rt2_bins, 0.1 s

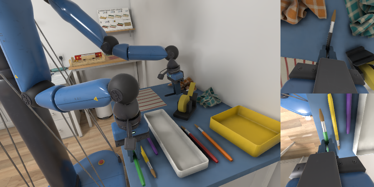R 300 -369 44, 0 0 -100, 100 5 0, 12. L 627 -16 45, 17 1 -99, 6 -100 0, 12. Base. Camera 275 -688 397, 18 89 -42, 97 -24 -10

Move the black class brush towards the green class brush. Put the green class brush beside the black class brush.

0 128 129 131 128 128 128 236 124 131 130 128 128 117 236 128 128 128
